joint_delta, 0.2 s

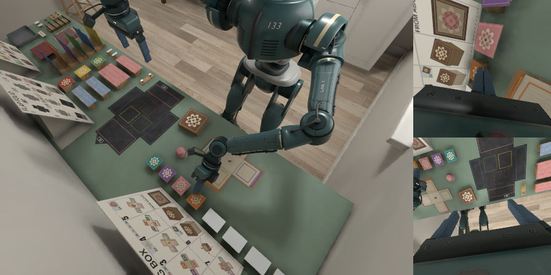R joints 139 29 -124 71 -49 99 -148, 499 -224 1219, 0 0 -100, 0 -100 0, 110. L joints 80 28 -101 78 -140 51 -16, 665 148 866, 70 0 -72, -72 0 -70, 0. Torso joints 387. Base. Camera 753 365 1643, -32 -38 -87, -67 74 -8

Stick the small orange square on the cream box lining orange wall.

R501500500501500500500500 L500502500504500502501499 B500500500
